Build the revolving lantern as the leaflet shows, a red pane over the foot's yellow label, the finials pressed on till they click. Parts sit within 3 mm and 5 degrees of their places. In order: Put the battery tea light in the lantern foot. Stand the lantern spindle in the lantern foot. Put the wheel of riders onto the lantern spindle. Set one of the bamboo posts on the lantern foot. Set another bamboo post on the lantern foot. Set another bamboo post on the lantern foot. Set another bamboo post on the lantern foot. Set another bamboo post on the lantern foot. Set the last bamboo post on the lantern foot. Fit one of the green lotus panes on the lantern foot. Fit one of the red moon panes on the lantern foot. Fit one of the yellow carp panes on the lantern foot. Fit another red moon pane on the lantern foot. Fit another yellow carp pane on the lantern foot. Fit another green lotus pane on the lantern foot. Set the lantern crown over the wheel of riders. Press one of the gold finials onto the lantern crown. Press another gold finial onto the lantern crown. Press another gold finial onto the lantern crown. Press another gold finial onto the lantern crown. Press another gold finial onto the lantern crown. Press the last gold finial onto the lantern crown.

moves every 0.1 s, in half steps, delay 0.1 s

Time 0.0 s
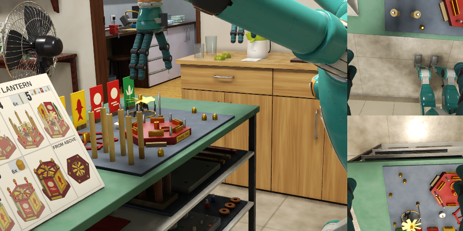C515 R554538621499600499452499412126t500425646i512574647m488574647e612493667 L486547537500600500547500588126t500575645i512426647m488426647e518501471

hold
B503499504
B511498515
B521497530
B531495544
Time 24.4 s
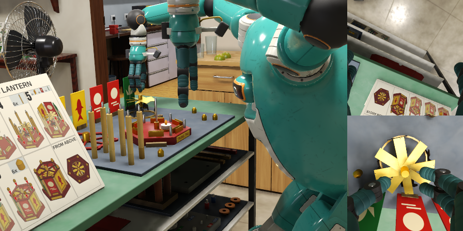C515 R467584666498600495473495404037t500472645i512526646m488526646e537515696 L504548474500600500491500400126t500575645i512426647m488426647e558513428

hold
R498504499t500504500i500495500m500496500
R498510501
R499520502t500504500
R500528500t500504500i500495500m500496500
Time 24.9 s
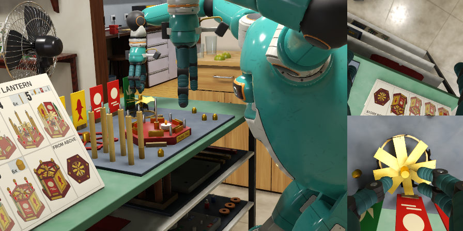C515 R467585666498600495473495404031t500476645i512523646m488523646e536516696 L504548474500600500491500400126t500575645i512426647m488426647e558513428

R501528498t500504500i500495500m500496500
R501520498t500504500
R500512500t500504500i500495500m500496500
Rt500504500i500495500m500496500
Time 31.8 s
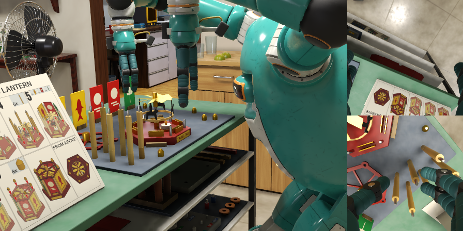C515 R466563564503600495531494405040t500471646i512528646m488528646e490505639 L504548474500600500491500400126t500575645i512426647m488426647e558513428

R478524475499484502500
R487518486499490502500
R493508494
hold
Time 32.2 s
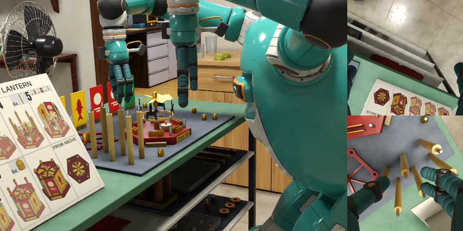C515 R461568559502600495541494409040t500471646i512528646m488528646e487510631 L504548474500600500491500400126t500575645i512426647m488426647e558513428

hold
R498508501t500505499i500496500m500496500
R498518501500498500500t500506499
R498534499i500496500m500495500
R500546500t500505500i500496500m500496500e496516501
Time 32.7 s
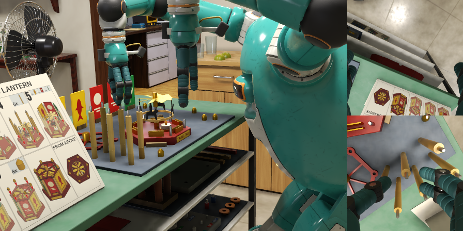C515 R461570559502600495542494409035t500474645i512525646m488526646e486511631 L504548474500600500491500400126t500575645i512426647m488426647e558513428

R500544500t500504500i500496500m500496500
R500534500t500504500i500496500m500496500
R500518500t500504500i500496500m500496500
R500506500t500504500i500496500m500496500
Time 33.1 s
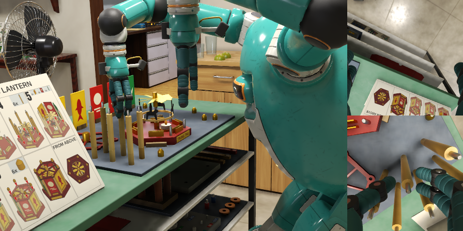C515 R461579559502600495542495409025t500480645i512521646m488521646e485514631 L504548474500600500491500400126t500575645i512426647m488426647e558513428

Rt500504500i500496500m500496500
R500500500t500504500i500496500m500496500
Rt500504500i500496500m500496500
Rt500504500i500496500m500496500
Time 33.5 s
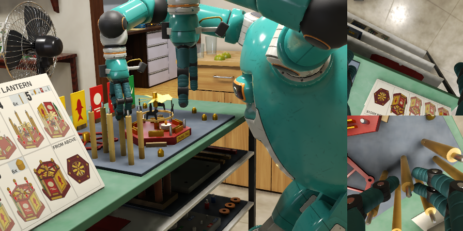C515 R461580559502600495542494409016t500484645i512517646m488517646e485515631 L504548474500600500491500400126t500575645i512426647m488426647e558513428

Rt500504500i500496500m500496500
Rt500504500i500496500m500496500
Rt500504500i500496500m500495500
Rt500501500i500499500m500499500
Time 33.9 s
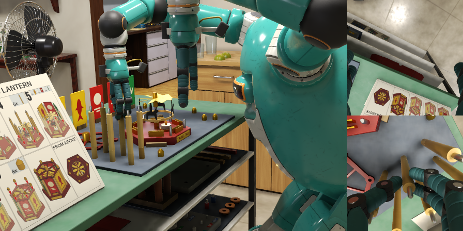C515 R461580559502600495542494409008t500488645i512513647m488513647e485515631 L504548474500600500491500400126t500575645i512426647m488426647e558513428

Rt500503498i500497499m500498499
Rt500507496i500495497m500495497
Rt500509496i500493497m500493497
R500494500
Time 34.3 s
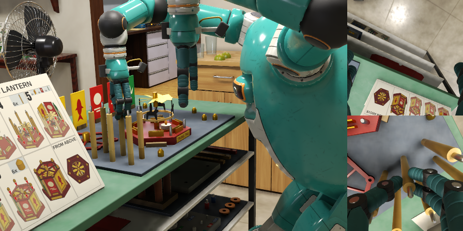C515 R461580559502600495542494409006t500489645i512512646m488512646e485515631 L504548474500600500491500400126t500575645i512426647m488426647e558513428

R500484500t500505498i500496499m500497499
R500470500
R502458501
R513450506501496498500i500495498
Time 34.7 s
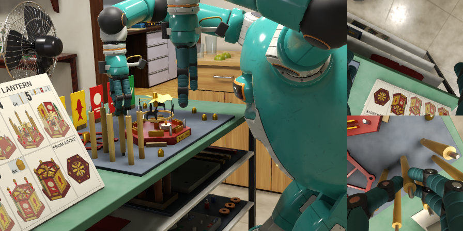C515 R461576559502600495542494409004t500490645i512512646m488511646e486513631 L504548474500600500491500400126t500575645i512426647m488426647e558513428

R528446512501492498500e512468516
R550444523500490500500e518462532
R567444534500488500500e524462548
R579458543499486498500e525470557
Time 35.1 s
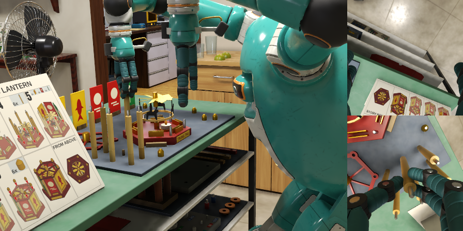C515 R467564561502600495547494412004t500490645i512512646m488511646e488506635 L504548474500600500491500400126t500575645i512426647m488426647e558512428

R583468551498486499500t500506498i500494498m500496499e527478564
R583480559500486500500t500507497i500493497m500495498e529486566
R581490565501486498500t500508497e531494567
R578496568501486498500m500494498e536496571
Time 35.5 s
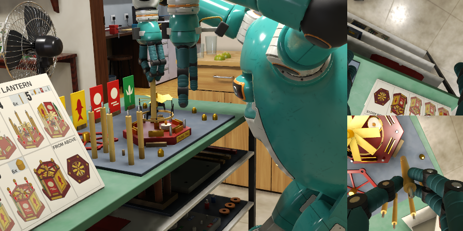C515 R485557572503600494556494417004t500490645i512511646m488511646e494501649 L504548474500600500491500400126t500575645i512426647m488426647e558512428

R574502575501486498500e543500575
R561506584501486498500e551506583
R543510591501486496500e558514587
R520514597499486496500e568522588
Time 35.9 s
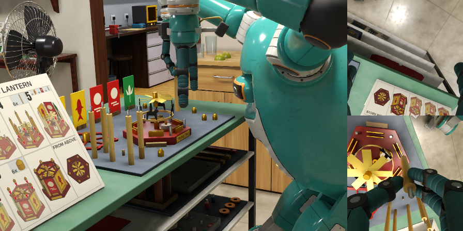C515 R501557589503600494564494423004t500490645i512511646m488510646e504501666 L504548474500600500491500400126t500575645i512426647m488426647e558513428

R497518597499486498500
R475520587501488498500
R461524572502488499500
R459522551501490498500
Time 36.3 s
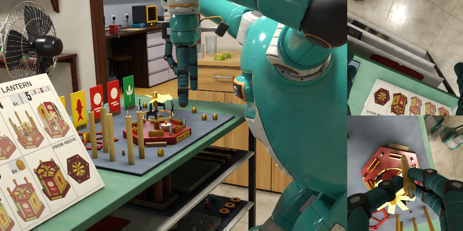C515 R501561609505600494571492430004t500490645i512511646m488510646e519507684 L504548474500600500491500400126t500575645i512426647m488426647e558512428

R466516532500494500500
R479510517
R490504507502498501500
R495502503
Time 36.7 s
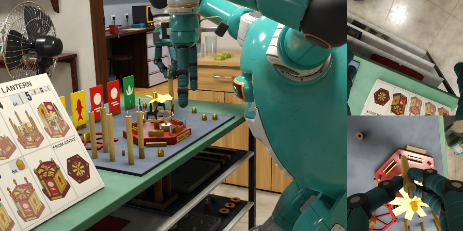C515 R494565618506600494575492434004t500490645i512511646m488510646e522510688 L504548474500600500491500400126t500575645i512426647m488426647e558512428

hold
hold
hold
R499502498
R496506499
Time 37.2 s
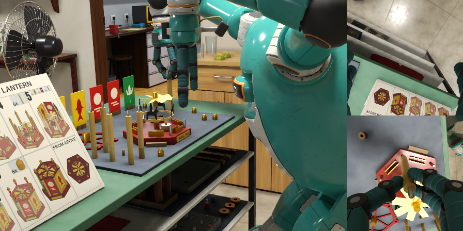C515 R493565618506600495575492435004t500490645i512511646m488510646e522511688 L504548474500600500491500400126t500575645i512426647m488426647e558512428

R496512499
R498516499
R502518501
R504522501
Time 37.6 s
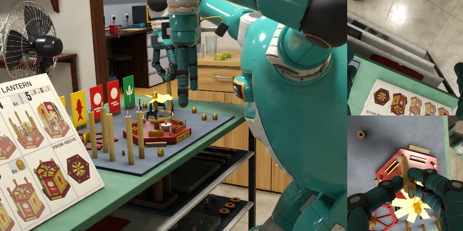C515 R492567618506600495575492435004t500490645i512511646m488510646e521511687 L504548474500600500491500400126t500575645i512426647m488426647e558512428

R502524501
R502524501
R502520499
R500514500
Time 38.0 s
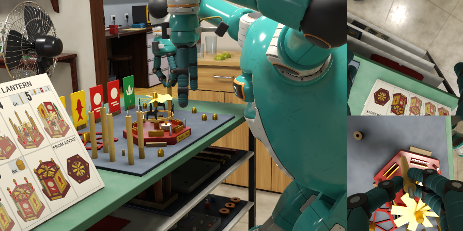C515 R493572618506600495575492435004t500490645i512511646m488510646e521513688 L504548474500600500491500400126t500575645i512426647m488426647e558512428

hold
R500502500
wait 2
R500500500t500506497i500495498m500496498
R500498500t500502499i500498499m500499499
